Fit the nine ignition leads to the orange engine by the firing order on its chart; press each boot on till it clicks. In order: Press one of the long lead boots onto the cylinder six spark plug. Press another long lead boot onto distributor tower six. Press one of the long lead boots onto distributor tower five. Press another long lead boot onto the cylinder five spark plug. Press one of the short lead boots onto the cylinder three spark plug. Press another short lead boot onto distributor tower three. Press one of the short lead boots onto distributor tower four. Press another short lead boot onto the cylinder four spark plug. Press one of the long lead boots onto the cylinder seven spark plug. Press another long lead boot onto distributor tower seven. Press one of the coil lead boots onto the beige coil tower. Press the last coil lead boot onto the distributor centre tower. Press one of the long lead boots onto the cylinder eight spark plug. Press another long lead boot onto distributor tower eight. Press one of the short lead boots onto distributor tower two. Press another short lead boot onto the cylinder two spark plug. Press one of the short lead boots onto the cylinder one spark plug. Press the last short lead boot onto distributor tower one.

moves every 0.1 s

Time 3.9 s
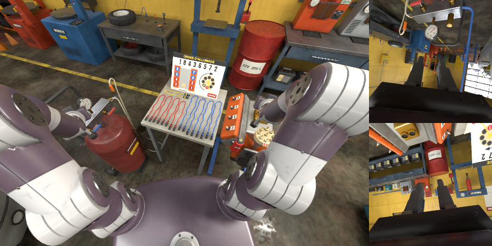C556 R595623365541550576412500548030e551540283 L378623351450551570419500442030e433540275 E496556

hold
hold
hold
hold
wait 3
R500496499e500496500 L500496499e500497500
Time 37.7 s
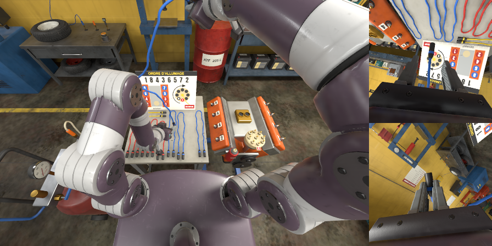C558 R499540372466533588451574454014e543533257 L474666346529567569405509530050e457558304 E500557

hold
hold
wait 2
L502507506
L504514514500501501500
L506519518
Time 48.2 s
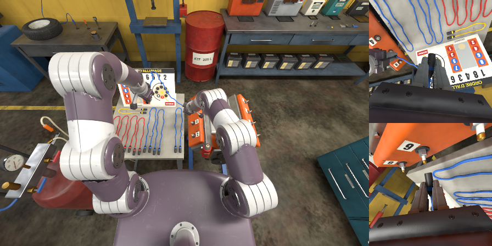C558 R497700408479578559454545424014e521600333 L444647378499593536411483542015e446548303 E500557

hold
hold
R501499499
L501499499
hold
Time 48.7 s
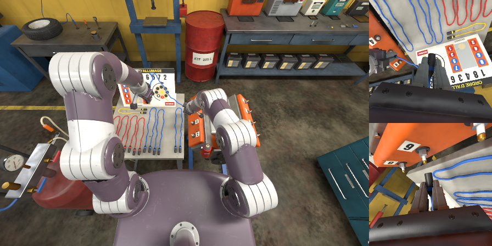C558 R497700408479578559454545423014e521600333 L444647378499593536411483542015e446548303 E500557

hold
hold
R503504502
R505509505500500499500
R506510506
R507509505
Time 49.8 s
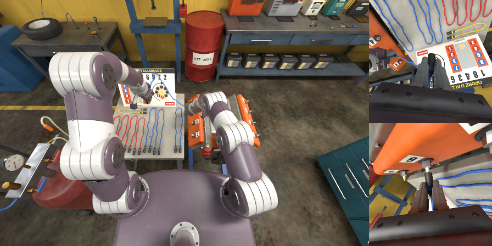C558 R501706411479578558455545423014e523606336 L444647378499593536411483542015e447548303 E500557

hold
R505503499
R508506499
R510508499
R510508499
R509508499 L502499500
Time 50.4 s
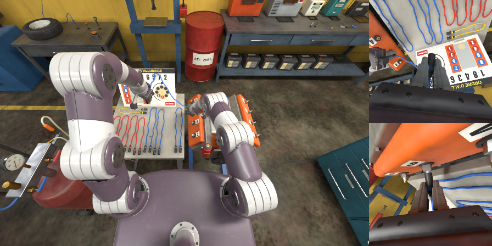C558 R503708412478578559455546423014e525608337 L444647378499593536411483542015e447548304 E500557

hold
R502501499
R499498499
R499497499
R499497499
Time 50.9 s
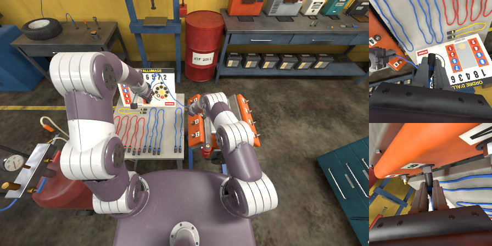C558 R502708411479579558455545423014e524607335 L444647378499593536411483542015e446548303 E500557

hold
hold
hold
R500497499500500500518
hold
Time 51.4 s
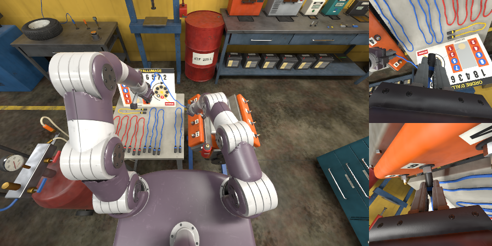C558 R502708411479579558455545423029e524607335 L444647378499593536411483542015e446548303 E500557

R499497499
hold
R501498497
R503492493
R504485488
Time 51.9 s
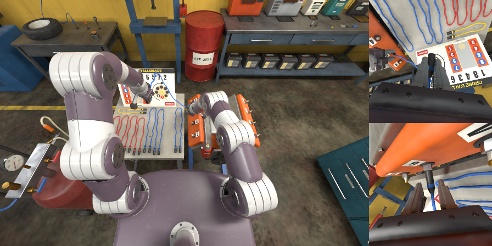C558 R503706409479579558455545423032e524605335 L444647378499593536411483542015e446548303 E500557

R504480484
R504475483
R504469482500501501500
R506463484501504502497
R511459487501507503500
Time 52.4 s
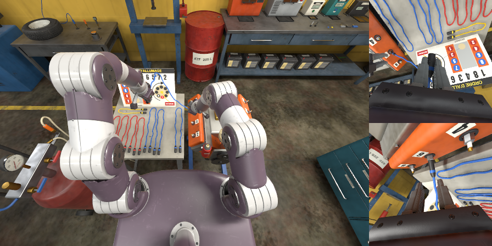C558 R506690402480577560451545426029e525589330 L444647378499593536411483542015e446548303 E500557

R514457490501508505500
R516456492501509506500
R517455493502510506500
R517455493502510506500
R517455492502510506500 L506499498501501500500
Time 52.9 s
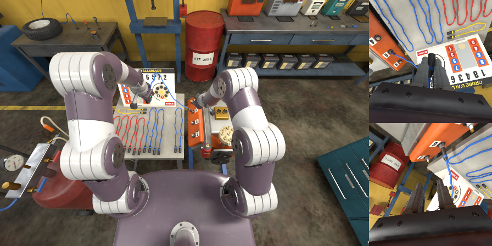C558 R514667398483573566434541437029e531569321 L444647378499593536411483542015e446548303 E500557

R519456492502511506500 L519499495503502499500
R522457490502511506500 L534500493504504498500
R526460488502511506500 L546500490505506497500
R529463487502512506500 L553501489506507496500
R533467486503514506500 L556501489506507495500
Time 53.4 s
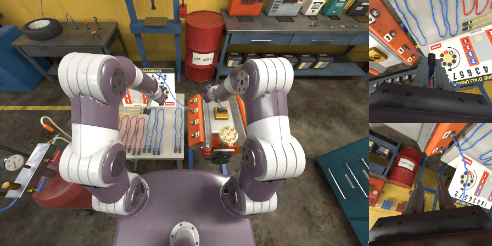C558 R527646392489568572418535454029e537554308 L465648374506590544414483548015e453547300 E500557

R536472484503515506500 L557501489505508495500
R538477483503515506500e513482480 L557500488505508494500e511502497
R540481483503515506500 L557501488505508494500e519503495
R541485483503515506500 L558501488505508494500
R540488482503515506500e507495489 L559500488505508493500e519509494
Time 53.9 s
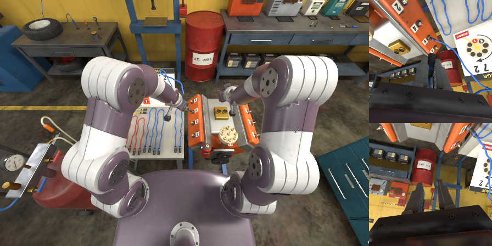C558 R547636384501563577406527480029e543546297 L493649370521584549420486558015e462549298 E500557

R540489481503515505500e509492484 L560500487504507493500
R540489481504516505500e505496491 L560500486503507492500e516519488
R539488482504516505500e505495496 L559501485503507492500e514523487
R539489482504516505500e505494498 L558502485503507492500e514525489
R539489482504516505500e505494497 L558505486502507492500e515528491
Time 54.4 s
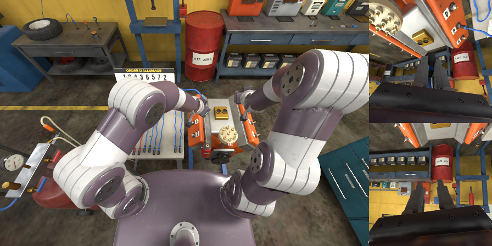C558 R566630376516559579402519505029e548540290 L520651365536578551425491566015e471557294 E500557

R539490482504515504500 L556511486502506492500
R538490482505515504500 L554515487502505491500
R538489481505516504500 L552519488501505492500
R538489481505516504500 L549522489501506494500
R537489482505516504500 L546526493501506496500
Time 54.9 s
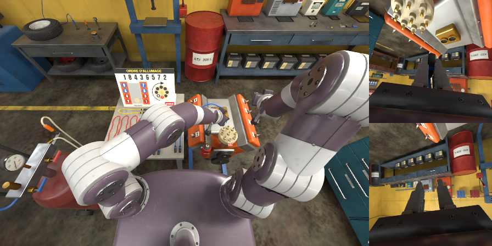C558 R588625366534554577407508535029e552538285 L550662359551572548432499573015e480576293 E500557

R536489482505515503500 L541530500500505498500
R533490484505514503500 L534531507500504499500
R526493487504511502500 L524527509
R517494490503508501500 L514519508
R507496494 L505508504
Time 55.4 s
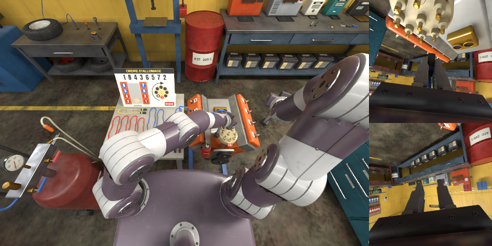C558 R601622360545551573415501552029e553537281 L563676362553572545435500576015e491593299 E500557

R501497497
hold
L498499499
hold
hold
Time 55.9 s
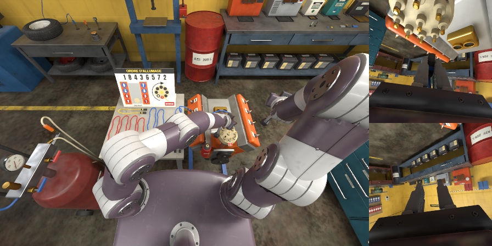C558 R602622360546550573415501553029e554537281 L564677363554571545435500576015e491594299 E500557

hold
hold
R497498498 L497498499
R497498498
hold
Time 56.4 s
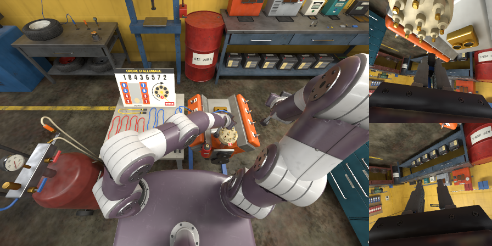C558 R602621359546550573415501553029e553537281 L564676363554571545435500576015e491594299 E500557

hold
hold
hold
hold
L498504498
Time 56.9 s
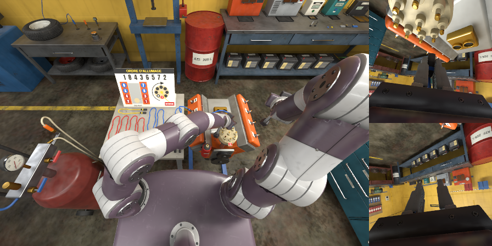C558 R602622359546550573415501553029e553537281 L564677363554571545435500576015e491594299 E500557

L498509498
L498512498
L498511498500500500500
L498510498
L499508499
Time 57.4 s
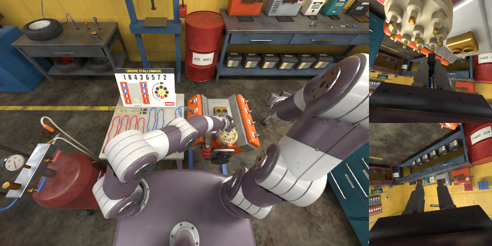C558 R602622359546550573415501553029e553537281 L563683362553571545435500576015e491600299 E500557

L498508499
L499506499500500500500
hold
L498501499
hold
hold
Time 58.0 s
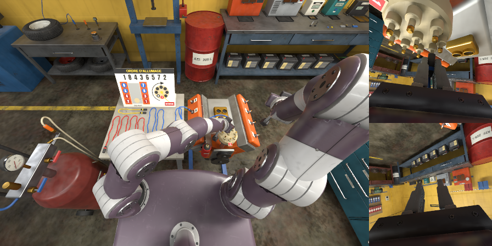C558 R602622359546550573415501553029e553537281 L563685362553572545435501576015e490603299 E500557

hold
L498504499
L498508499
L498511499
L498514499
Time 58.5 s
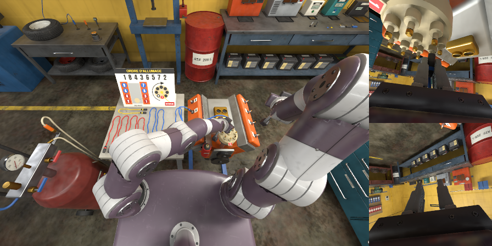C558 R602621360546550573415501553029e554537282 L564687363554571546435500576015e491605300 E500557

L498514499
L498509499
L498503499
L498498499
L498497499
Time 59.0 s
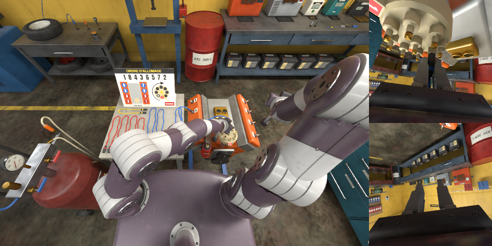C558 R602622359546550573415501553029e553537281 L563687362553571545435501576015e490605299 E500557

hold
hold
hold
hold
L498497499500500500517
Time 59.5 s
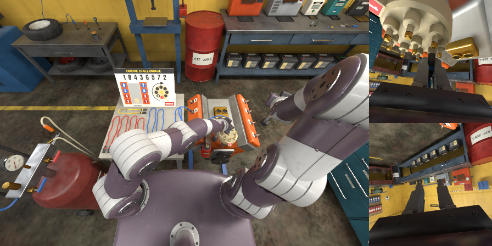C558 R602621359546550573415501553029e553537281 L563687362553572545435501576015e490605299 E500557

hold
hold
hold
L497497497
L492490493
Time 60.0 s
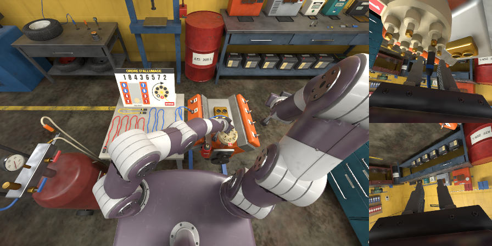C558 R602622359546550573415501553029e553537281 L562686362553572545435501576032e490604299 E500557

L487482488
L482476485
L479471484
L477467483
L473465484498499501497
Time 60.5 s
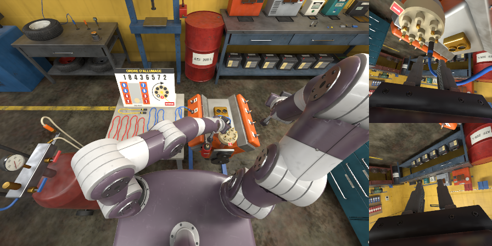C558 R602621359546550573415501553029e554537281 L553672354553572545435501576032e481591291 E500557

L467465489495498503500
Re500501500 L461466494492496504500e483451496
Re500501500 L456467499492494505500e484449499
Re500501500 L453468501492493507500e486449500
Re500501500 L450470502491492510500e487453500
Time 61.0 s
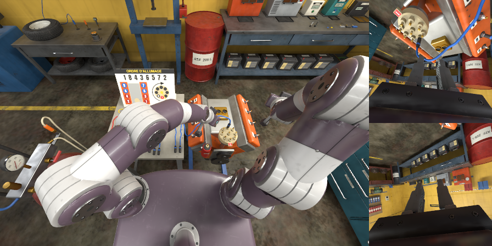C558 R602622360546550573415501553029e554538281 L532654352543581540428504570029e471568287 E500557

L448472503492490511500
Re500501500 L446475506494488510500e484468496
L445478508496487507500
L444481511499486503500
L443484513502485500500
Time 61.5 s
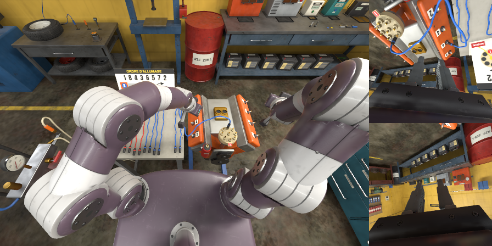C558 R602622359546550573415501553029e553538281 L507644356527588540416501554029e461554284 E500557

L443487514505485499500
L443489515506484499500
L443490516507484498500
L442490516507484498500
L441490515507484499500
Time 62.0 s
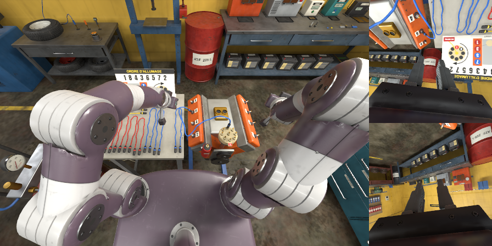C558 R602622359546550573415501553029e554538281 L475638364516581557404500527029e452549278 E500557

L440490512508484499500
L439489510508483499500
L441490506507485500500
L448492503505487501500
L455493501505488501500
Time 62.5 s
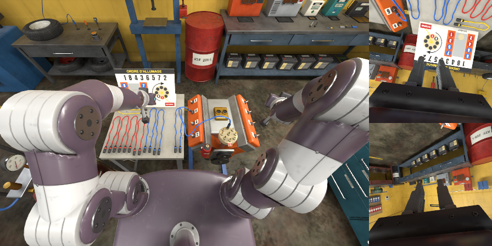C558 R602622359546550573415501553029e554538281 L451634368502574567400500504029e448546276 E500557

L456493499505488501500
L448491496506486501500
L441490494507485502500
L438490491507484502500
L437490490508483502500
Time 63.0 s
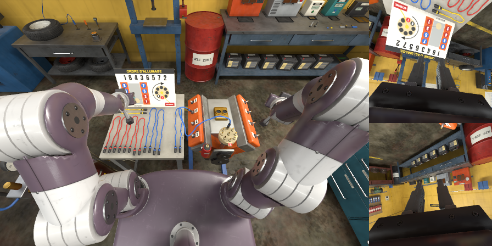C558 R602622359546550573415501553029e554538281 L423629365483565574403500477029e445544273 E500557

L437490489508483503500
L438489488508483503500
L439489488508484504500
L442490488508485504500
L452492490506488504500
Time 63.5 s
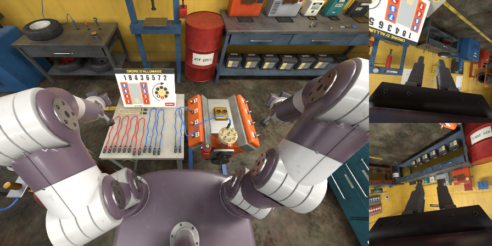C558 R602622359546550573415501553029e554538281 L393624360460553575412500452029e440544274 E500557

L465493492504490503500
L481495495
hold
hold
hold
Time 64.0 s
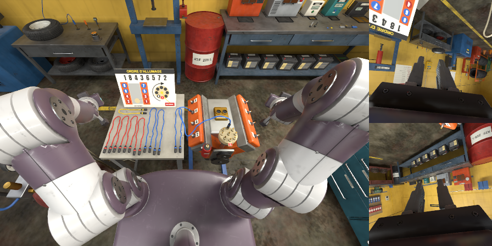C558 R602622359546550573415501553029e554538281 L386623359454551573415500447029e439545274 E500557

hold
hold
L500500499501500500500
L501501500
hold
L500499499
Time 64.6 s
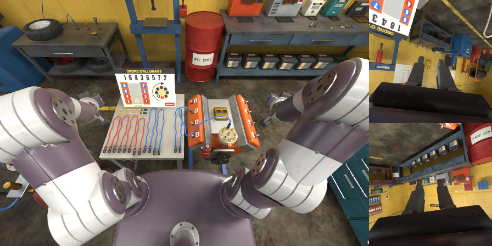C558 R602622359546550573415501553029e554538281 L386623359454550573415500447029e439545275 E500557

hold
hold
B501504500
B503516500
B506531499
R493497500500500500500 B509544499
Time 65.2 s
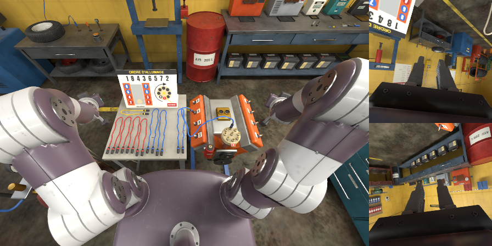C558 R601623360546551573415500553029e553538281 L385622359454550573415500447029e437545275 E500557

R490496501 B510553499
B511557498
B511556498
B510550499
B508539499
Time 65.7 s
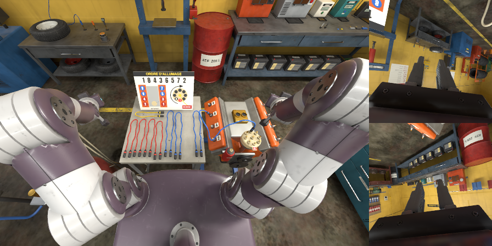C558 R603622359546550573415501553029e558538280 L387624359454550573415500447029e443545274 E500557

B505525499
hold
hold
hold
hold
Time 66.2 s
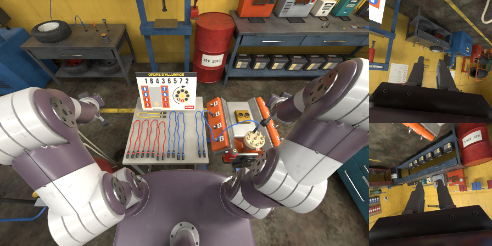C558 R602623359546551573415500553029e553538281 L386623359454550573415500447029e438545275 E500557

hold
hold
hold
hold
R502500499
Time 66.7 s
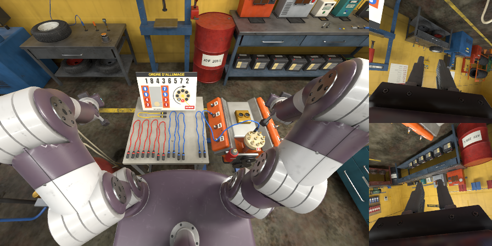C558 R602622359546550573415500553029e554538281 L386623359454550573415500447029e439545274 E500557

hold
R500499499500500500527e497505494 Le503505496
R489500498498498501500
R474501497495495504500
R459502496492492506500
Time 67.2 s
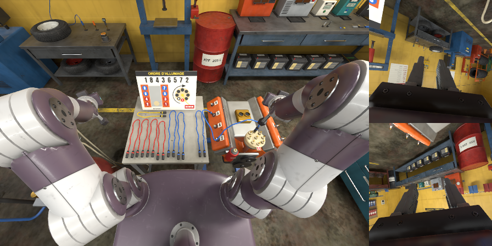C558 R595621359541556573413499549056e551537278 L386621359454550573415500447029e439545273 E500557

R448505494489489507500
R442506493488487508500
R442505494487487508500
R453504495489489506500
R468503497493492504500
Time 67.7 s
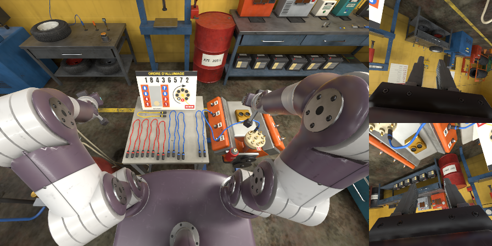C558 R570624356520573566405497531056e545534270 L386621359454550573415500447029e440545274 E500557

R478501499495494502500
R481500499496495502500e499496501 Le500501500
R482500499497496502500
R483501498497496501500
R484502498496496501500
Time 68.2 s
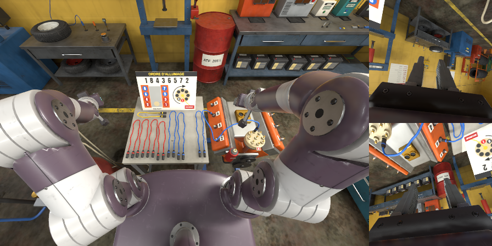C558 R561626355512578562403497524056e544534269 L386622359454550573415500447029e439546273 E500557

R478501497495495501500
R464502495491491502500
R452504494488488502500
R446504493487486502500
R446504492487485502500
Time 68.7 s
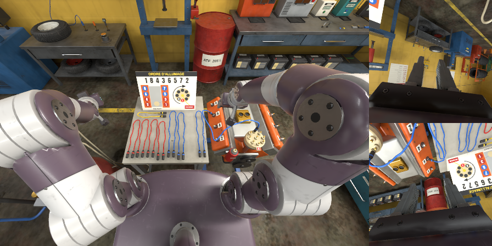C558 R540627352500588548400497506056e542534270 L386622359454550573415500447029e440545273 E500557

R447505492486485501500
R448508492486485500500
R449513492486485500500
R451519492486486499500
R455528492486488498500
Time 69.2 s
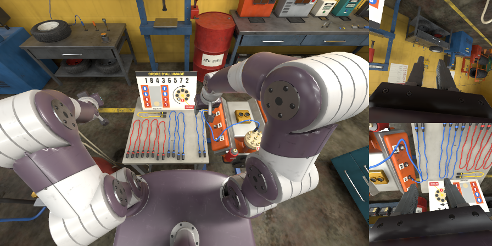C558 R513635348494597523402499481056e535536281 L386622359454550573415500447029e440545273 E500557

R461537492485490498500
R469545492485492498500
R477550493485495498500
R483553493485497498500
R488554493486498497500
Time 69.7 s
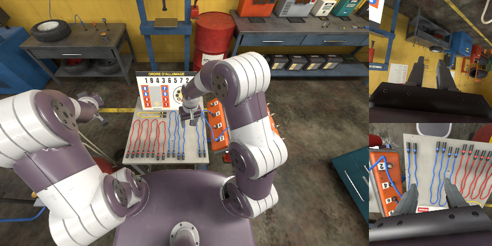C558 R499660345499600494404498472056e522549303 L386622359454550573415500447029e440545273 E500557

R493555493486499497500
R499555493486502497500
R507554492486504496500
R516552491486506496500
R524549490487509496500
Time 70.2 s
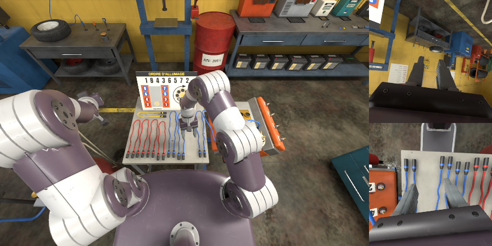C558 R502688341506594468402499478056e514574323 L387622359454550573415500447029e440545273 E500557

R530546489489511497500
R534542490492511498500e519537526 Le500501500
R534537491495511499500
R528529493498509500500
R519519495500506500500
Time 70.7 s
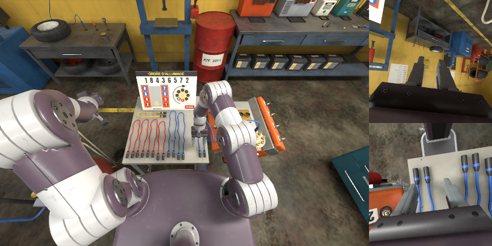C558 R518708337501590456400500496056e523592334 L386622358454550573415500447029e440545273 E500557

R510509498
R503502499
hold
hold
hold
hold
